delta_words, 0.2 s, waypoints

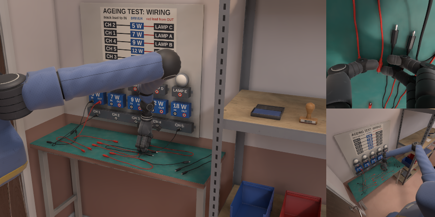R -99 813 1724, -7 100 7, -36 4 -93, 11, tips 0 -16 157, 15 23 157, -15 11 159. Base. Camera 817, 0 32 95, 100 0 0

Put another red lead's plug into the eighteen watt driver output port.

R right 4 up 10 near 1 tipaway 0 close 2t500501500i500499502m500500500 B500500500
